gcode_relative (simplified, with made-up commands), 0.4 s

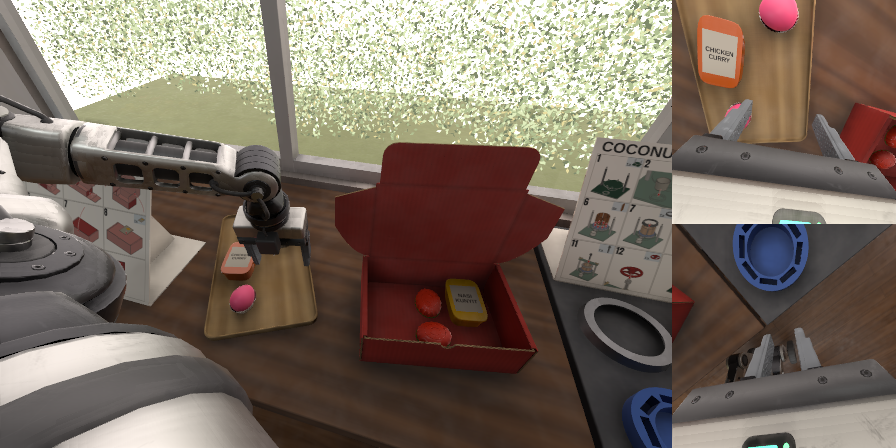R 372 -236 148, 18 0 -98, 0 -100 0, 31. L 327 393 98, 14 10 -98, 62 -78 1, 85. Base. Head 42 40. Camera 103 56 515, 57 51 -65, 66 -75 0

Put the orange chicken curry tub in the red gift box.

T2 G91 G1 X-21.3 Y82.3 Z-6.2 A0.1 B0.2 C0.7 S87.6
